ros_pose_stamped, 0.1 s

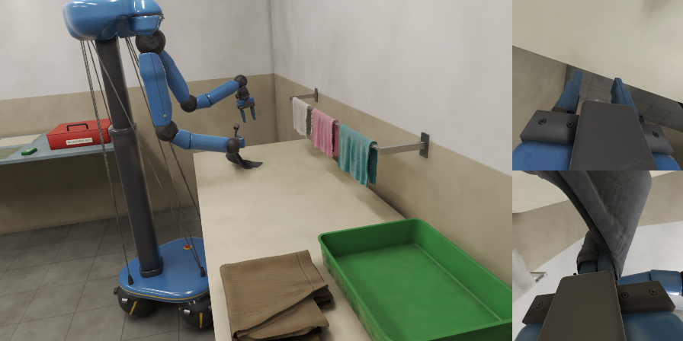R 434 55 134, 26 94 -20, -96 27 0, 7. L 547 286 192, 14 0 -99, -99 -8 -14, 50. Base. Camera 159 -1850 702, 17 92 -36, 97 -21 -7
right_pose: {position: {x: 0.4336, y: 0.0553, z: 0.1338}, orientation: {x: -0.468, y: 0.616, z: 0.382, w: 0.506}}
right_gripper: {position: 0.0070}
left_pose: {position: {x: 0.5468, y: 0.2861, z: 0.1921}, orientation: {x: -0.734, y: 0.675, z: -0.052, w: 0.048}}
left_gripper: {position: 0.0496}
base: {forward: 0.0000, left: 0.0000, turn_left: 0.000}

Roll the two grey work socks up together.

right_pose: {position: {x: 0.4152, y: 0.0570, z: 0.1176}, orientation: {x: -0.481, y: 0.609, z: 0.388, w: 0.497}}
right_gripper: {position: 0.0015}
left_pose: {position: {x: 0.5466, y: 0.2861, z: 0.1922}, orientation: {x: -0.734, y: 0.675, z: -0.052, w: 0.048}}
